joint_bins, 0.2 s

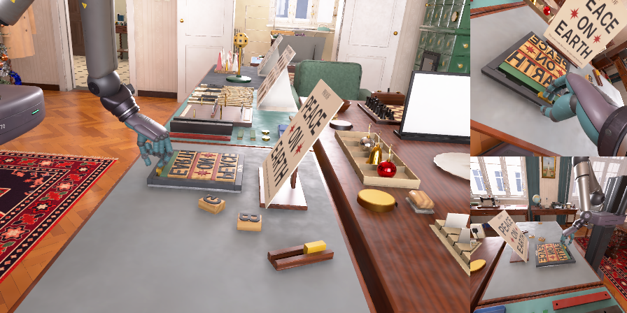R joints -17 49 29 128 56 -49 -27, 386 218 44, 1 1 -100, 100 -1 1, 18, tips 15 29 125, 23 62 125, 6 63 125, -10 40 66, -21 39 59. Torso joints 728. Base. Camera 624 -710 434, -3 93 -36, 100 5 5

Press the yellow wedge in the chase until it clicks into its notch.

128 117 130 130 138 133 121 59 128 128 128 128 129 128 128 129 128 128 128 128 128 128 128 128 128 128 128
